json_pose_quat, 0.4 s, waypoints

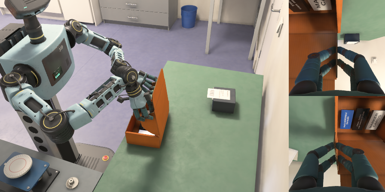R 556 -117 996, 31 0 -95, -4 100 -1, 0, tips 19 -9 130, 19 3 130, -19 7 129, -19 -5 130. L 551 114 961, 89 -4 -46, 4 100 0, 0, tips 19 6 130, 19 -6 130, -19 -7 130, -19 6 130. Base. Camera 785 -839 1770, -23 72 -65, 97 25 -7
{"right": {"position": [0.556, -0.117, 0.996], "rotation": [0.156, -0.019, 0.988, -0.002], "gripper": 0.000, "thumb": [0.019, -0.009, 0.130], "index": [0.019, 0.003, 0.130], "middle": [-0.019, 0.007, 0.129], "ring": [-0.019, -0.005, 0.130]}, "left": {"position": [0.551, 0.114, 0.961], "rotation": [0.521, 0.020, 0.853, -0.010], "gripper": 0.000, "thumb": [0.019, 0.006, 0.130], "index": [0.019, -0.006, 0.130], "middle": [-0.019, -0.007, 0.130], "ring": [-0.019, 0.006, 0.130]}, "base": [0.000, 0.000, 0.000]}

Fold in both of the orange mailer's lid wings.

{"right": {"position": [0.523, -0.112, 0.973], "rotation": [0.317, 0.025, 0.948, 0.002], "gripper": 0.001, "thumb": [0.019, 0.015, 0.115], "index": [0.019, -0.029, 0.105], "middle": [-0.019, -0.023, 0.108], "ring": [-0.019, 0.028, 0.105]}, "left": {"position": [0.528, 0.108, 0.937], "rotation": [0.656, -0.027, 0.754, 0.009], "thumb": [0.019, -0.019, 0.114], "index": [0.019, 0.028, 0.104], "middle": [-0.019, 0.025, 0.106], "ring": [-0.019, -0.028, 0.105]}, "base": [0.000, 0.000, 0.001]}
